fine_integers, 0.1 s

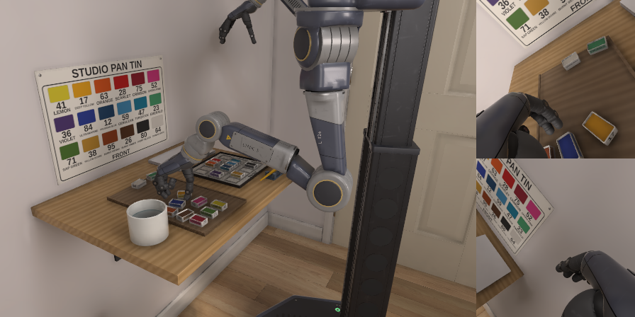R 366 -384 409, 0 0 -100, 100 0 0, 96, tips 15 -12 123, 21 106 124, 4 106 125, -13 107 122, -28 104 102. L 437 152 46, 2 0 -100, -99 10 -2, 44, tips 15 -17 124, 23 -76 125, 6 -76 125, -10 -40 66, -22 -39 59. Base. Camera 117 965 495, 17 -91 -37, -98 -18 0
36603,-38352,40894,-22190,-22189,2,9600,1493,-1203,12307,2112,10563,12425,394,10632,12533,-1255,10667,12163,-2814,10435,10223,43682,15163,4608,-20995,23190,-221,4371,1452,-1719,12423,2344,-7581,12543,649,-7598,12545,-999,-4049,6601,-2150,-3870,5924,0,0,0

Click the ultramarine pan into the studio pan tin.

36602,-38329,40901,-22200,-22196,4,9600,1492,-1200,12307,2113,10562,12425,393,10631,12533,-1256,10666,12164,-2815,10434,10224,43714,15132,3322,-20995,23194,-249,4395,1440,-1731,12423,2342,-7579,12542,645,-7579,12501,-1004,-4051,6551,-2122,-3862,5919,-13,15,0
